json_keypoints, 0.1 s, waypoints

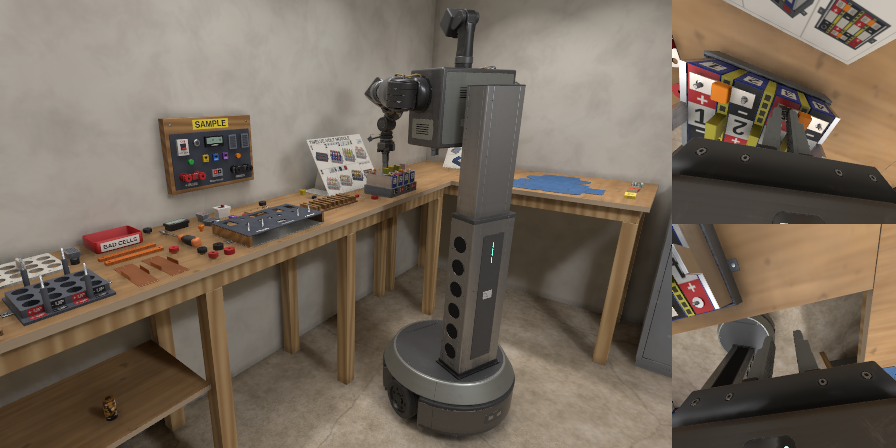R 501 -290 1033, 0 0 -100, 38 -92 0, 27. L 592 -43 976, 0 0 -100, 51 -86 0, 9. Base. Camera -1140 1154 1321, 84 -44 -30, -46 -89 0
{"right": {"points": [501.6, -290.5, 1153.2, 492.5, -268.6, 1033.3, 510.4, -311.9, 1033.2]}, "left": {"points": [592.9, -42.9, 1096.0, 600.0, -55.8, 976.1, 585.0, -30.8, 976.0]}, "base": [0.0, 0.0, 0.000]}

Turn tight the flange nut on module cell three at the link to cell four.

{"right": {"points": [500.5, -289.9, 1153.0, 491.3, -268.1, 1033.0, 509.4, -311.3, 1032.9]}, "left": {"points": [592.0, -43.1, 1096.0, 591.2, -53.2, 976.0, 591.4, -33.1, 976.0]}, "base": [0.0, 0.0, -0.001]}
